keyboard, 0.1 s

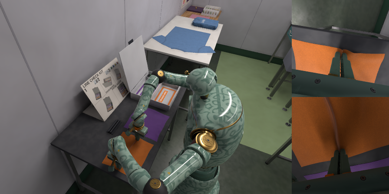R 2 951 668, -1 100 0, -88 -1 48, 2. L -94 952 476, 0 100 -1, -88 1 48, 4. Base. Camera 1765, 4 66 75, 100 -6 0

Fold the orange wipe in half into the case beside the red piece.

R> x2 L> x3
